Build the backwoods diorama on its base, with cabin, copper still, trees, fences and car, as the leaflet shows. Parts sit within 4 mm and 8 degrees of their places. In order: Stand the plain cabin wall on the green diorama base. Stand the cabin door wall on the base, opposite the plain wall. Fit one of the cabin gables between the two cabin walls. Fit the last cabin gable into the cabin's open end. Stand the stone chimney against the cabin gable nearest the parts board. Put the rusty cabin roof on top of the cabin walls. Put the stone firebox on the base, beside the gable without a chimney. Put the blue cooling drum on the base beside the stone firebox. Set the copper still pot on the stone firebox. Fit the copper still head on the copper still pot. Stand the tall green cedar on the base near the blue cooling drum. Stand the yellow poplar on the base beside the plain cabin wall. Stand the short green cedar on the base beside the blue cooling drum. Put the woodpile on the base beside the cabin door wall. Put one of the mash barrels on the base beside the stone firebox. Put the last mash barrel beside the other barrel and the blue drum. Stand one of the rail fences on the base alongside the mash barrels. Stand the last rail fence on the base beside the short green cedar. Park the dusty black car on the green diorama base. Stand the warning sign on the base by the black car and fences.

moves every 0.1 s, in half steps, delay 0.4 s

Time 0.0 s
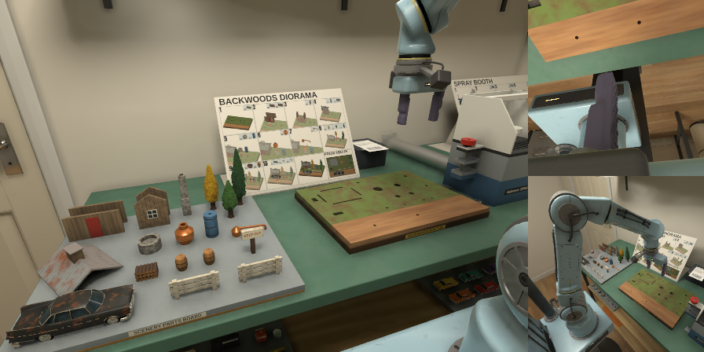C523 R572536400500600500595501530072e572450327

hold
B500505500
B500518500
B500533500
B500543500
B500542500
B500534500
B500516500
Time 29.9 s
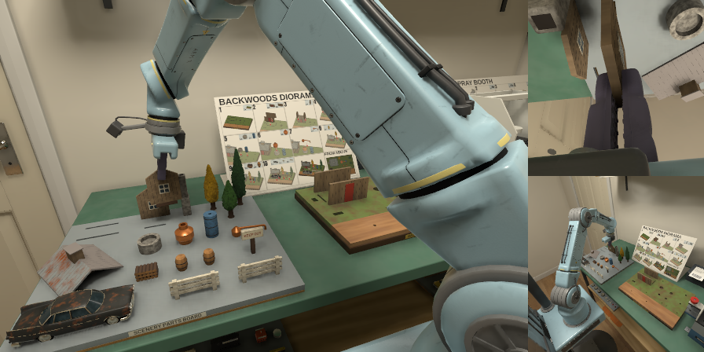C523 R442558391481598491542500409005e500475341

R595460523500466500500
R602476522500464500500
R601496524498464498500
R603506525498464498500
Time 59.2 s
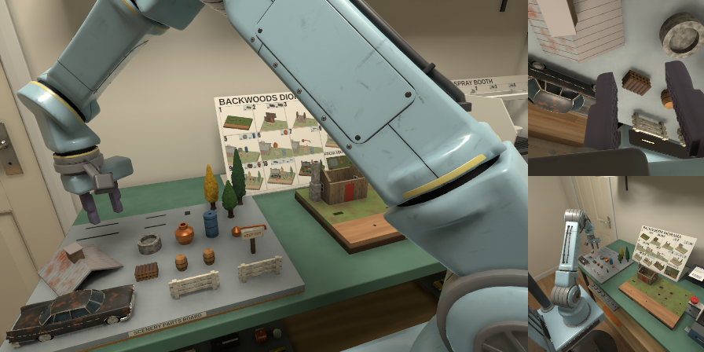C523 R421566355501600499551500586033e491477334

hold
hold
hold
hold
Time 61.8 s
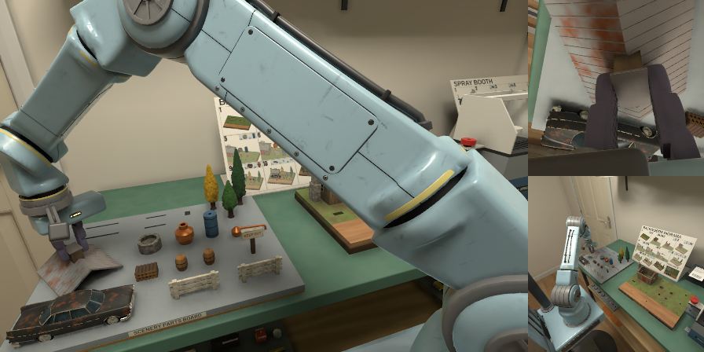C523 R409579350500600499558500581021e479488333

R591462543498480500500
R595466545500480498500
R595468545500480498500
R595468545500480498500
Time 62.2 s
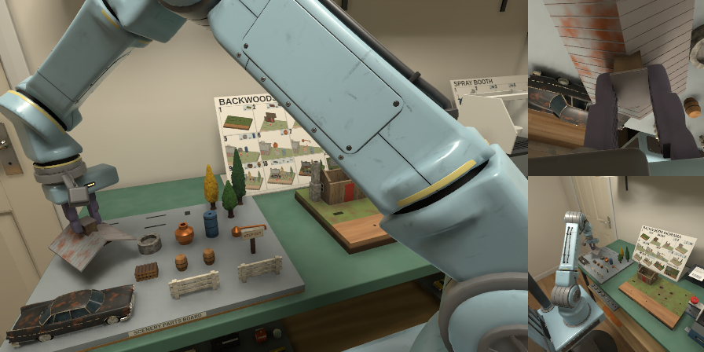C523 R419566354501600499553500585021e489479333

R595468543498482498500
R595468544498482498500
R593470545500482498500
R595470545500480498500
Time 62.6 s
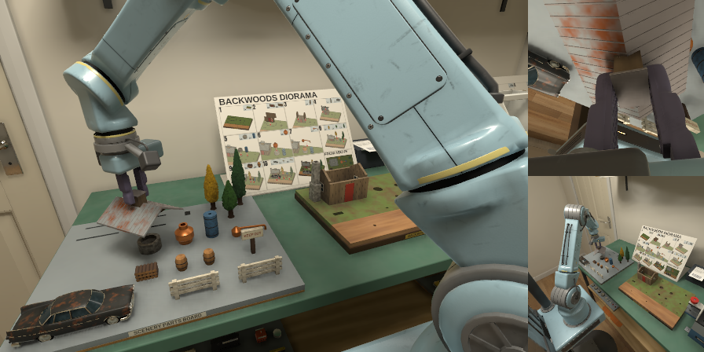C523 R440559364501600499540500592021e505468336

R597472544500480498500
R595480544498482498500
R597484546498480498500
R598488548500480498500
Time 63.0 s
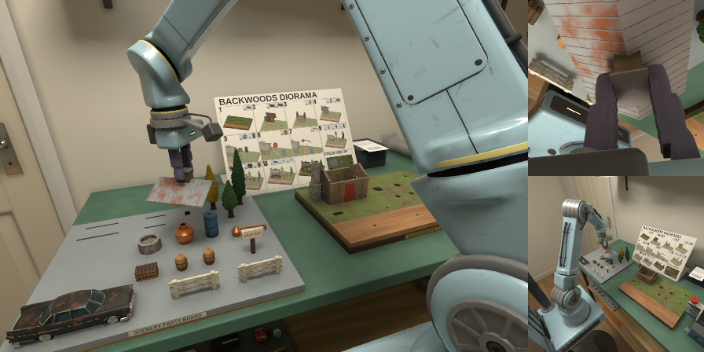C523 R460552374502600499527500596021e519461335

R597488546500480498500
R599490546500480498500
R601490547500480498500
R599492546500480498500
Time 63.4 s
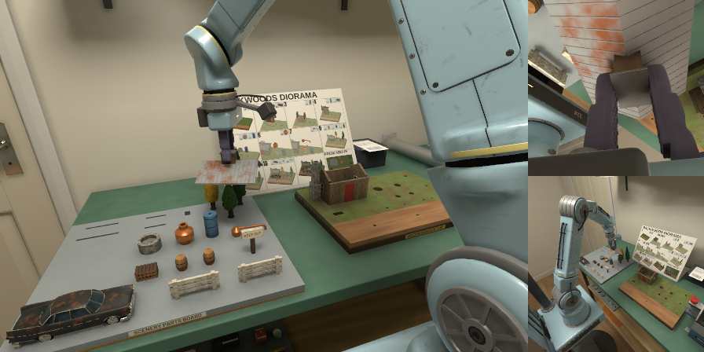C523 R482547384504600499511501599021e532457334

R597496546500480498500
R599502546500482498500
R601506547500482498500
R599508546500480498500
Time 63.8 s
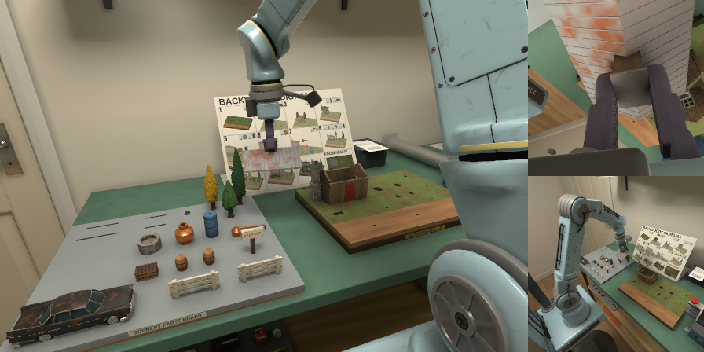C523 R503545394505600500496500600021e541456334

R593514545500480498500
R587524542500482498500e543516531
R567538532500488498500
R545548521502492500500
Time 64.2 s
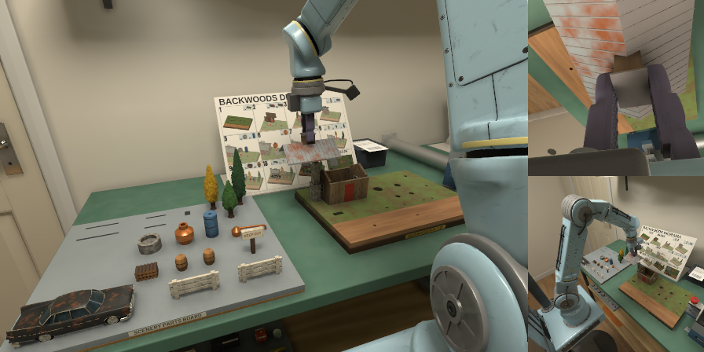C523 R525545404506600501482500598021e549456336

R520548510
R505538503
R498522498
hold
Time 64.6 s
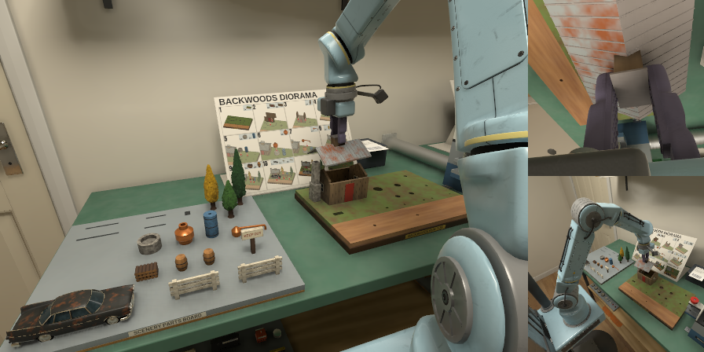C523 R544550413506600501469501595021e557460343

hold
hold
R500502502498498500500
R500508502
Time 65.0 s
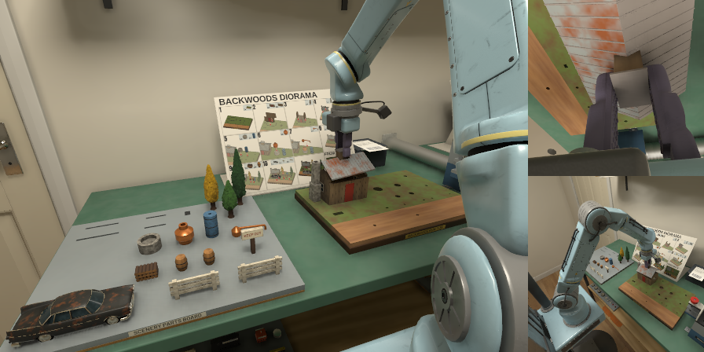C523 R546559414506600502468500595021e559463347

R500510502
R500508500
R496506499500500502500
R494504499499500504500
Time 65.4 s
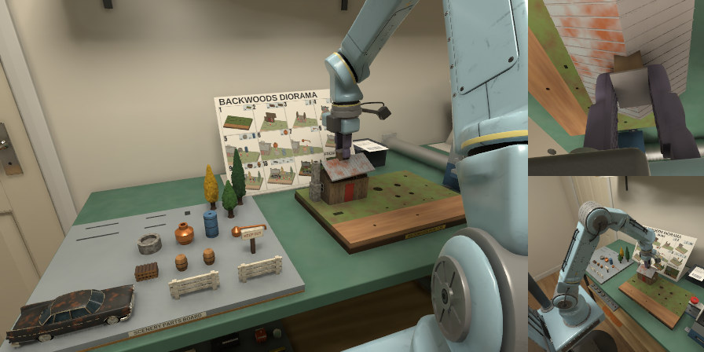C523 R546559414506600501467501594021e559463347

R498504500498500508500
R502506500496500511500
R504510501
R504512501
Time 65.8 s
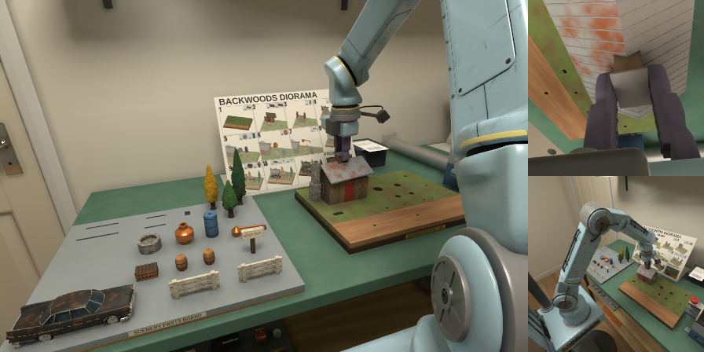C523 R546561415505600501467501594021e559464348

R502510500
R502508500
R500506500
hold
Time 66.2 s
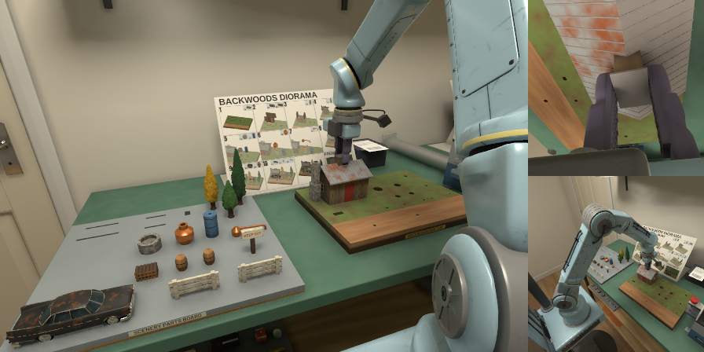C523 R546563415500600499467501594021e562465350

hold
R500502500500500500510
R500502500500500500508
hold
hold
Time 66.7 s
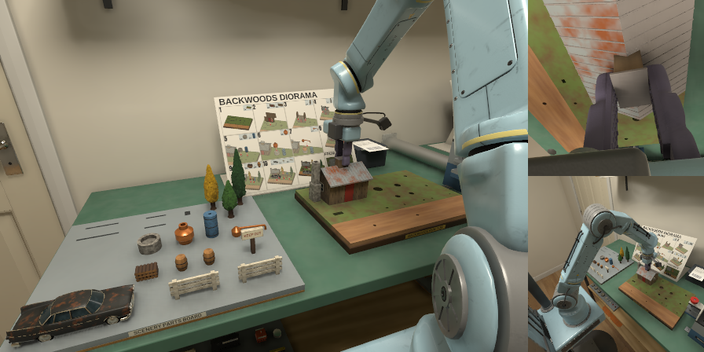C523 R546564415500600499467501594021e562465350

hold
R501496496
R501486496
R500470498
R491460496500502500526
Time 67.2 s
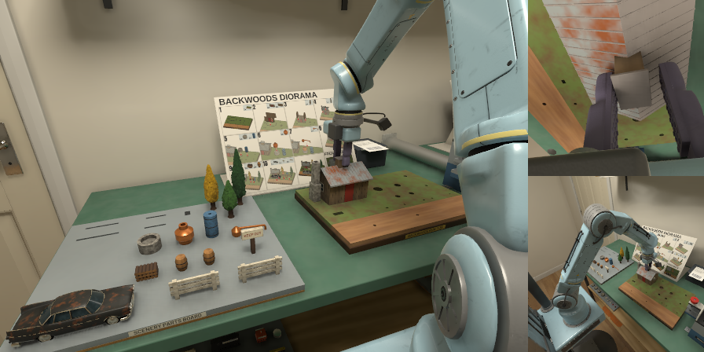C523 R546564415500600499467501594029e562465350

R474456487500506500500
R449462478500512498500
R427474467501520496500
R412486462501524494500
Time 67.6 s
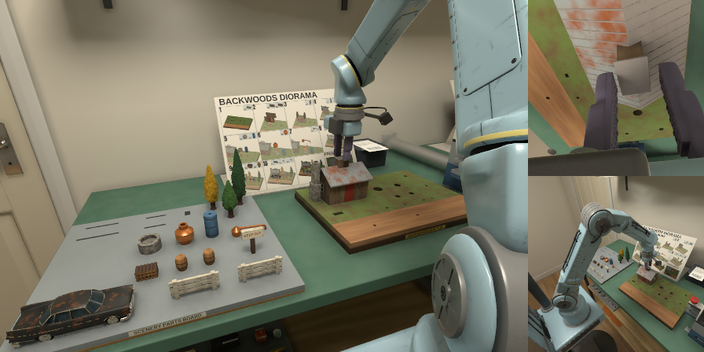C523 R546560414500600499467500594029e562464348

R408496459501526494500
R406502459501526496500
R407506457501526496500
R407506457499526494500
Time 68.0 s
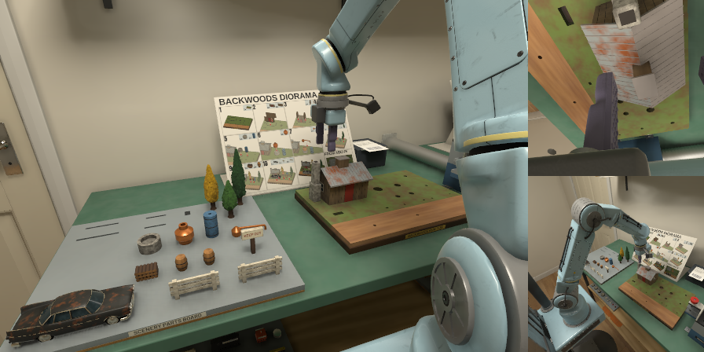C523 R533552408502600500478500598055e556459342

R405508456499526494500
R406508459499526496500
R406508459499526496500
R406508459499526496500
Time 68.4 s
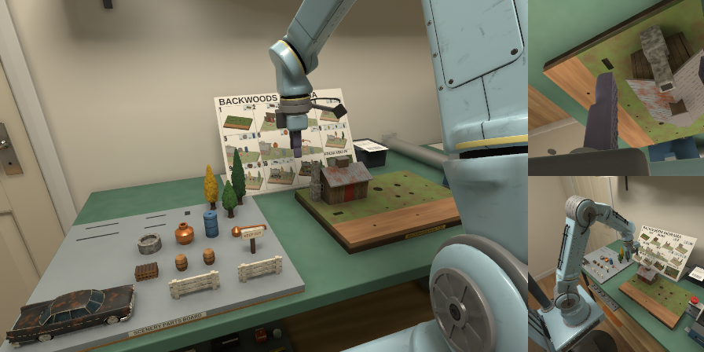C523 R513553399506600500498500600055e545458339

R403510456499526496500
R407508457499526496500
R407510457499526496500
R407516457499526496500
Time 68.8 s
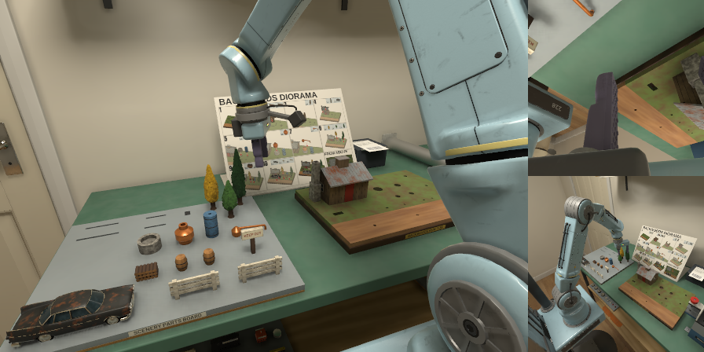C523 R492555389510599498518501598055e534459339

R410526460497526495500
R410534460497524495500
R410538460497524495500
R413540458498524498500
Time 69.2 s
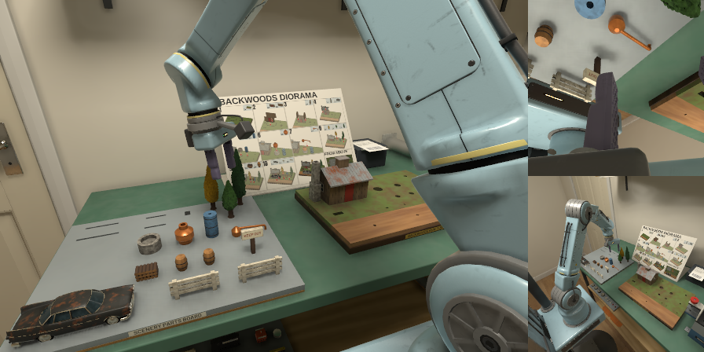C523 R471557380513599495538500593055e521463339

R414546460498524498500
R425550467496522497500
R438556471496516497500
R457554479498512500500
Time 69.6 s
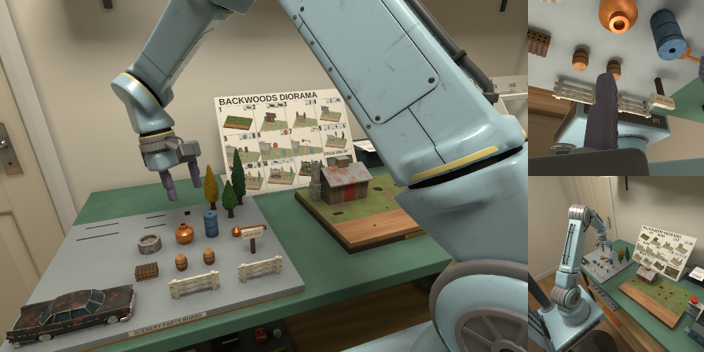C523 R451564370516598490555500584055e506471341

R476544489
R492526498
R498512500
hold
